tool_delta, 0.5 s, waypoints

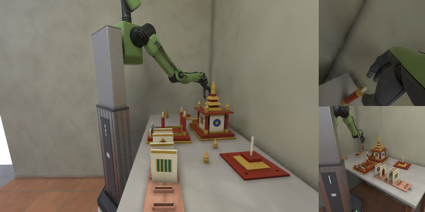R 432 189 1297, 0 100 0, 89 0 46, 34, tips 15 23 124, 24 71 126, 6 72 125, -10 40 66. Base. Camera 354, -1 19 98, 100 3 0

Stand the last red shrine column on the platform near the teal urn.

R500500563500500498499t500501500m500500501r500500500 B500500500
